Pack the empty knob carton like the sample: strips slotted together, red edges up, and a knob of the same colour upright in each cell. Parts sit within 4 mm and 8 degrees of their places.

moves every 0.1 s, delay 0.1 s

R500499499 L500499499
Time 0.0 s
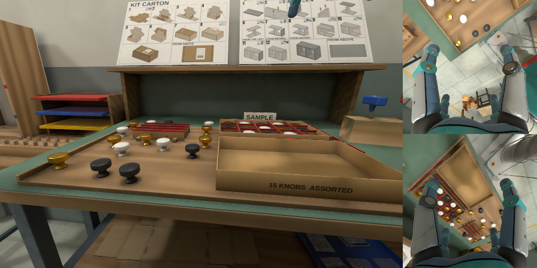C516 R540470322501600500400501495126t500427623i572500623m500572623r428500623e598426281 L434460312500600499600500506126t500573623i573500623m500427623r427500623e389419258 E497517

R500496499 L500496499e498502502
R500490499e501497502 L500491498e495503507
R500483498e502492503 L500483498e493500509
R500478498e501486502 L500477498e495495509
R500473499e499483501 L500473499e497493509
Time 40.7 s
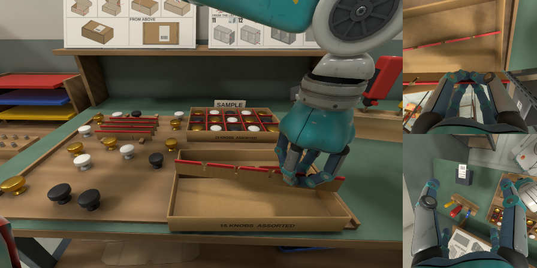C532 R572456302543590498429535561126t500427623i572500623m500572623r428500623e572416235 L537548296502600500581498558003t500507623i508500623m500491622r492500623e476473330 E537532

Li485502491r515502491
Li485502491r515502491
Li485502491r515502491
Li485502491r515502491
L500499499i485502491r515502491
L500502499i485502491r515503491
L500506499i485503491r515503491
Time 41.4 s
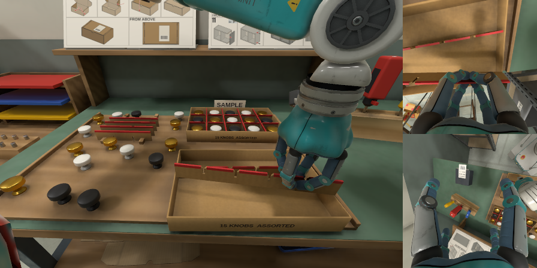C532 R572456302543590498429535561126t500427623i572500623m500572623r428500623e572416235 L537549296502600500581498558003t500507623i508500623m500491622r492500623e476474330 E537532

L500509501500497499500i485503491r515503491
L500510503500494499500i485503491r515503491
L500511505500492500500i485503491r515503491
L500511504500491500500i485503491r515503491
L500509503500493500500i485503491r515503491
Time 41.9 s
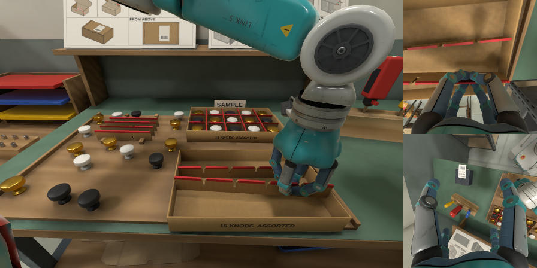C532 R572456302543590498429535561126t500427623i572500623m500572623r428500623e572416235 L537555298502600500576498565003t500507623i508500623m500491622r492500623e476477330 E537532

L500507502500495500500i485503491r515503491
L499505501i485503491r515503491
L499503500i485503491r515503491
Li485503491r515503491
Li485503491m499513492r515503491
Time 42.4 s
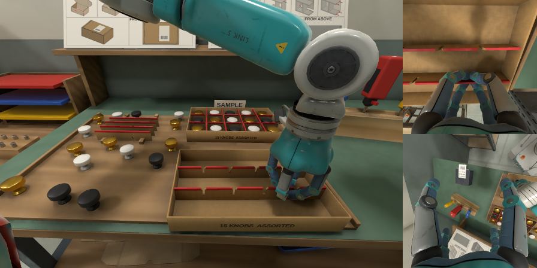C532 R572456302543590498429535561126t500427623i572500623m500572623r428500623e572416235 L537559299502600500571498570003t500507623i508500623m500491622r492500623e475480329 E537532

Li485503491m499513492r515503491
Li485503491m499513492r515503491
Lt500492495i489502493m500510494r512502493
Lt500497498i496501498m500504498r504501498
Lt500501500i501500500m500499500r499500500
Lt500502500i502500500m500498500r498500500
Lt500503500i503500500m500497500r497500500
Lt500504500i504500500m500496500r496500500
Lm500496500
Lt500503500i503500500m500498500r497500500
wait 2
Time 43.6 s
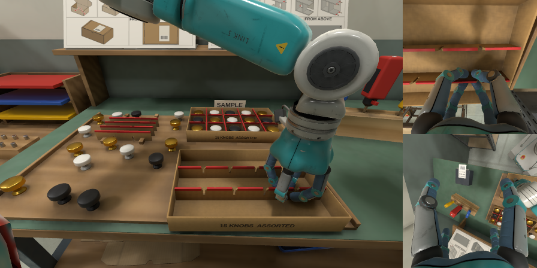C532 R572456302543590498429535561126t500427623i572500623m500572623r428500623e572416235 L537559299502600500571498570014t500513623i513500623m500486622r486500623e475480329 E537532

Li501500500
Lm500500501
hold
hold
hold
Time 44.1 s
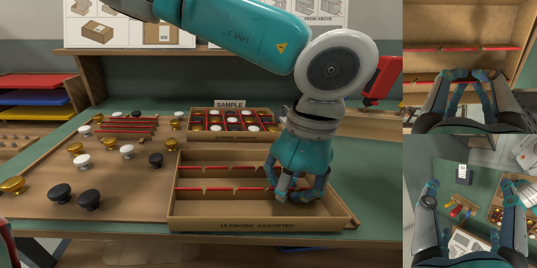C532 R572456302543590498429535561126t500427623i572500623m500572623r428500623e572416235 L537559299502600500571498570015t500514623i514500623m500486623r485500623e475480329 E537532

L499490499
L499482499
L498479501
L495481502
L489486507
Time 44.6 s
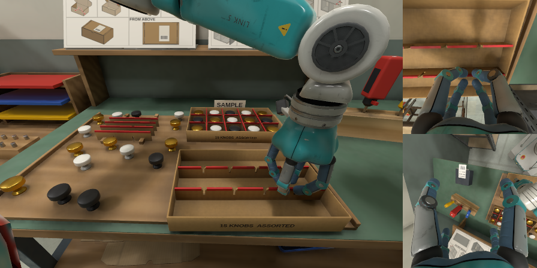C532 R572456302543590498429535561126t500427623i572500623m500572623r428500623e572416235 L537553299503600500571498570015t500514623i514500623m500486623r485500623e475477330 E537532

L483490511
L475493517
L468496522
L462498527500501501500e459490513
L458498530t500501500i501500500m500499500e455490511
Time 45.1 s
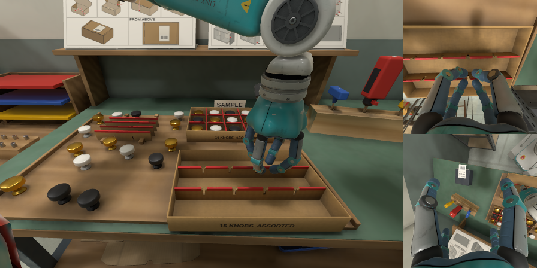C532 R572456302543590498429535561126t500427623i572500623m500572623r428500623e572416235 L526548307503600500571498570015t500514623i514500623m500486623r485500623e462473336 E537532

L457497530e453491508
L456497530e452489505
L457497531
L457497530501501501500
L457497530
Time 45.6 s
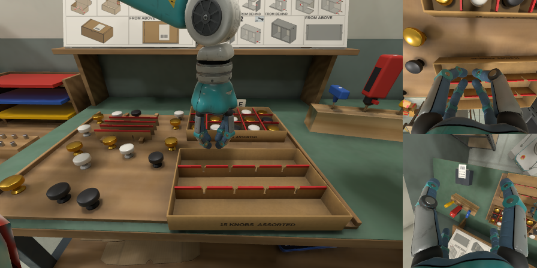C532 R569455305543590499428535560126t500427623i572500623m500572623r428500623e569415238 L499546325502600500571499571017t500515623i515500623m500485623r485500623e433466340 E537532

L457498531r499500500
L457498531
L457497531500501500500e465488489
L457497530
L457497530
